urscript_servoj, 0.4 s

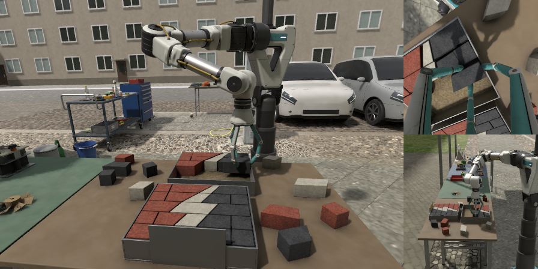R joints 81 76 -110 120 -107 67 -140, 335 -310 72, 0 0 -100, 99 13 0, 51, tips 0 -28 198, 31 19 199, -28 16 199. Torso joints 474. Base. Camera 1026 -657 404, -92 26 -28, 28 96 -2
servoj([1.4216, 1.3205, -1.9193, 2.0885, -1.8709, 1.1669, -2.4349])
rq_move(181)
set_thumb([0.000, -0.028, 0.198])
set_index([0.031, 0.019, 0.199])
set_middle([-0.028, 0.016, 0.199])
set_torso([0.474])
set_base([0.000, 0.000, 0.0000])

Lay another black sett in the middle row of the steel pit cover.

servoj([1.4124, 1.3143, -1.9216, 2.1067, -1.8900, 1.1660, -2.4058])
rq_move(202)
set_thumb([-0.001, 0.001, 0.189])
set_index([0.001, 0.000, 0.189])
set_middle([0.011, -0.012, 0.181])
set_base([0.000, 0.000, -0.0001])
